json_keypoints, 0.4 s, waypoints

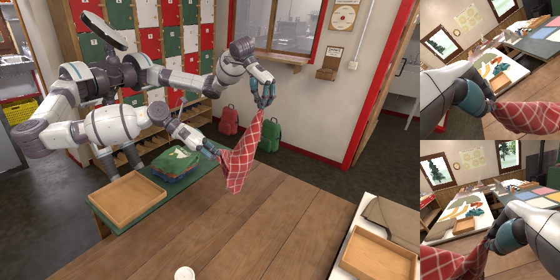R 915 -80 410, 39 59 -71, 88 -46 10, 0, tips 20 50 153, 30 64 155, 6 61 153. L 949 184 537, 17 -2 -99, -98 11 -17, 0, tips 22 -48 153, 29 -65 155, 6 -60 154. Base. Camera 1380 -661 902, -56 66 -51, 76 65 2
{"right": {"points": [868.8, -150.8, 494.7, 906.3, -75.3, 408.7, 924.0, -84.5, 410.7], "thumb": [20.4, 50.3, 153.5], "index": [29.5, 63.7, 155.2], "middle": [6.2, 60.8, 153.4]}, "left": {"points": [928.7, 186.7, 655.2, 938.8, 185.5, 535.2, 958.4, 183.3, 538.6], "thumb": [21.7, -47.6, 153.2], "index": [29.5, -64.7, 155.3], "middle": [6.1, -60.1, 153.7]}, "base": [0.0, 0.0, 0.000]}

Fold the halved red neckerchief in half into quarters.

{"right": {"points": [875.3, -133.4, 563.9, 902.4, -74.4, 462.6, 921.2, -80.5, 466.0], "thumb": [23.2, 67.8, 147.2], "index": [29.1, 50.2, 149.6], "middle": [6.5, 57.1, 151.6]}, "left": {"points": [914.7, 194.3, 601.3, 925.9, 192.7, 481.5, 945.4, 190.0, 485.0], "thumb": [23.2, -62.6, 148.1], "index": [29.5, -52.3, 151.0], "middle": [6.4, -56.3, 151.7]}}
